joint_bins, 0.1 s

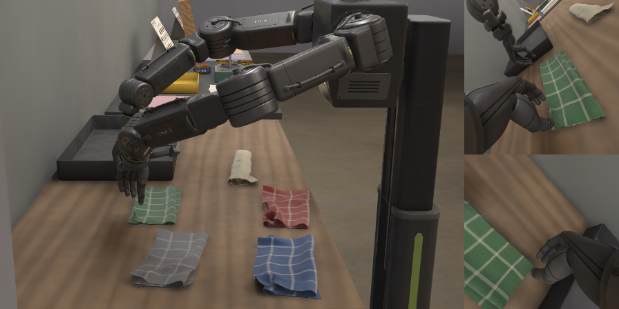R joints 85 19 -116 62 94 -53 40, 586 -103 59, -46 0 -89, 88 11 -46, 19, tips 13 23 104, 17 55 105, 3 55 105, -10 56 102, -23 58 92. L joints 73 38 -99 78 111 -39 -50, 552 114 64, 0 -3 -100, -27 96 -3, 35, tips 12 -16 105, 18 -63 105, 3 -63 105, -11 -64 102, -23 -65 92. Torso joints 831. Base. Camera 380 1544 570, -3 -96 -27, -100 3 1

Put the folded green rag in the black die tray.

130 130 126 135 123 131 135 65 128 127 128 128 129 128 128 129 128 128 129 128 128 129 128 130 130 124 133 123 134 141 112 128 128 128 128 128 128 128 128 128 128 128 128 128 128 128 128 128 128 128
